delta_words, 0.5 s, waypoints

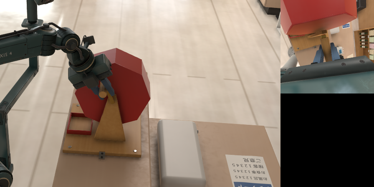R -37 707 1128, 47 84 27, 87 -49 0, 22. Camera 924, 5 53 85, 100 -9 0

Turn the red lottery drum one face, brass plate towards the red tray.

R left 22 down 16 near 2 tipright 3 close 5
